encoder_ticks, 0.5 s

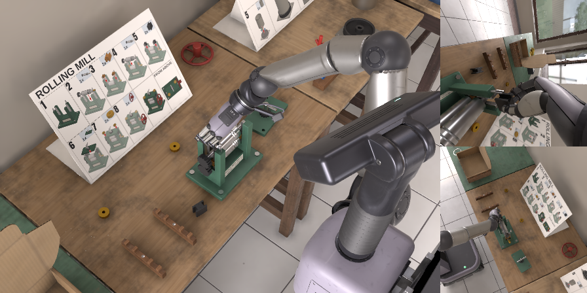R joints 158 28 1 115 32 -30 -140, 485 -144 200, 45 0 -89, 0 100 0, 15, tips 12 28 106, 18 56 107, 3 56 107, -10 70 102. Torso joints 732. Base. Camera -21 465 1241, 37 -46 -81, -78 -63 0
3844,2369,2063,3352,2416,1707,460,15,12,28,106,18,56,107,3,56,107,-10,70,102,732,0,0,2048

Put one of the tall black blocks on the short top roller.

3814,2378,2072,3345,2404,1713,442,0,13,47,100,18,48,104,3,47,103,-10,70,102,732,0,0,2048
